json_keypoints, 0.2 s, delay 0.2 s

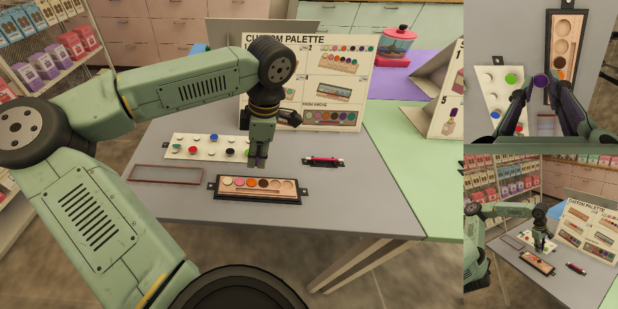R 603 -31 78, 1 1 -100, -100 0 -1, 26. Camera 235 6 473, 68 5 -73, 7 -100 0
{"arm": {"points": [602.0, -32.0, 197.5, 626.2, -31.0, 77.7, 579.7, -31.1, 77.4]}}

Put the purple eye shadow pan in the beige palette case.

{"arm": {"points": [565.4, -83.1, 178.8, 587.5, -83.3, 58.8, 543.9, -83.3, 58.7]}}
